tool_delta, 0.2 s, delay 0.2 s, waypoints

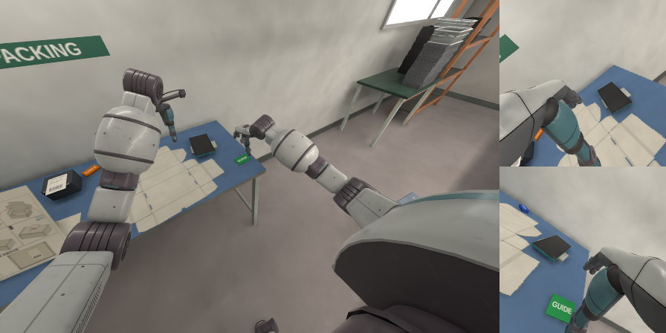R -42 593 747, -9 98 19, -53 -21 82, 119, tips 21 -14 152, 30 130 154, 6 130 155. L -342 412 623, 0 100 0, 44 0 -90, 119, tips 21 13 152, 30 -130 154, 6 -130 154. Base. Head -26 46. Camera 1535, 0 72 69, 100 0 0

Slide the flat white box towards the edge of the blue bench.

R557531527503502495500i500500500m500500500 L500500501500500500500 B500500500
